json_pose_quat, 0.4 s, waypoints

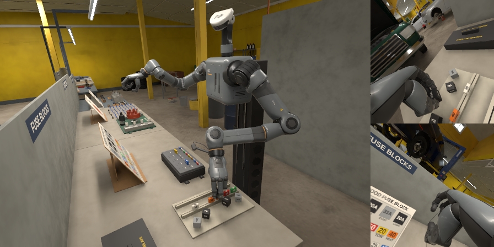R 602 -246 434, 40 1 -92, 92 0 40, 13, tips 17 26 108, 26 67 109, 6 44 75, -13 41 67. L 328 447 109, 1 0 -100, -23 -97 0, 21, tips 15 -29 123, 25 -66 125, 6 -67 124, -13 -40 60. Base. Camera 587 1027 626, -24 -91 -33, -96 28 -6
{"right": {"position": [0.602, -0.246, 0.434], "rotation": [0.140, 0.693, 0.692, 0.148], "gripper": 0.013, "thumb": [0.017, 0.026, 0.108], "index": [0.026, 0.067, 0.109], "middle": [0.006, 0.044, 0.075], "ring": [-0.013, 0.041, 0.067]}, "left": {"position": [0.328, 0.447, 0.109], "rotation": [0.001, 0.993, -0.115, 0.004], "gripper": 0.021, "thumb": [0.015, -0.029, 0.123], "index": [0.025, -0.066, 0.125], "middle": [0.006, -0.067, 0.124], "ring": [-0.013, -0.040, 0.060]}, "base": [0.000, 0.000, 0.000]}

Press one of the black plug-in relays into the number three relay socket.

{"right": {"gripper": 0.014, "ring": [-0.013, 0.040, 0.067]}, "left": {"position": [0.340, 0.389, 0.135], "rotation": [0.000, 0.941, -0.337, 0.003], "gripper": 0.006, "thumb": [0.024, -0.075, 0.096], "index": [0.023, -0.038, 0.113], "middle": [0.006, -0.043, 0.112], "ring": [-0.013, -0.041, 0.058]}}
